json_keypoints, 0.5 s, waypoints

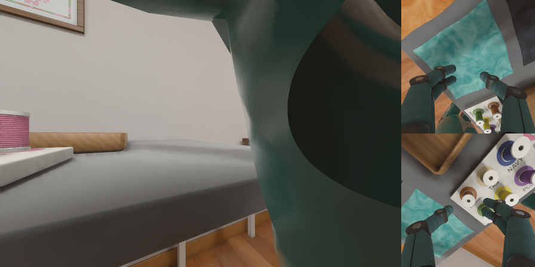R 458 200 106, 0 0 -100, -86 -51 0, 55, tips 0 -37 146, 12 35 146, -12 35 146. L 533 422 122, 1 0 -100, 65 -76 1, 43, tips 0 31 145, 12 -30 146, -12 -30 147. Base. Head -43 0. Camera 150 -61 38, 74 -68 0, -68 -74 0
{"right": {"points": [457.3, 199.8, 225.8, 490.0, 218.7, 105.9, 425.3, 180.6, 105.8], "thumb": [0.0, -36.8, 145.5], "index": [11.5, 35.4, 146.4], "middle": [-11.5, 35.4, 146.0]}, "left": {"points": [531.6, 422.5, 241.7, 553.0, 398.0, 121.9, 512.0, 446.3, 121.5], "thumb": [0.0, 30.6, 145.3], "index": [11.5, -29.9, 146.5], "middle": [-11.5, -29.8, 146.7]}, "base": [0.0, 0.0, 0.000], "head": [-0.743, -0.001]}

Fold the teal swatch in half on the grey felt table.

{"right": {"points": [453.4, 180.3, 225.8, 485.4, 198.3, 105.6, 420.3, 160.9, 106.1], "thumb": [0.0, -36.9, 145.2], "index": [11.5, 35.6, 146.4], "middle": [-11.5, 35.7, 146.1]}, "left": {"points": [523.9, 405.5, 241.7, 544.9, 380.1, 122.0, 504.6, 429.5, 121.4], "thumb": [0.0, 30.5, 145.3], "index": [11.5, -30.0, 146.4], "middle": [-11.5, -29.9, 146.6]}, "base": [3.5, 22.9, -0.012]}
